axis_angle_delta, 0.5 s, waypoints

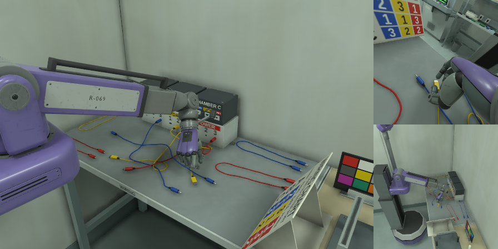R 540 -117 811, 17 -23 -96, -88 -48 -4, 6, tips 17 30 104, 18 65 105, 6 36 87, -9 32 78, -18 32 70. Base. Camera -95 -701 1423, 62 63 -46, 70 -71 -2

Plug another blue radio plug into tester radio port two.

position: 1.0 -3.4 -4.6; rotation: -0.09 -0.01 -1.00 6.6; gripper: 0.6; thumb: 0.0 0.0 0.0; index: 0.0 0.0 0.0; middle: 0.0 0.0 0.0; ring: 0.0 -0.1 -0.1; little: 0.0 0.0 0.0
base: 0.0 0.0 0.0
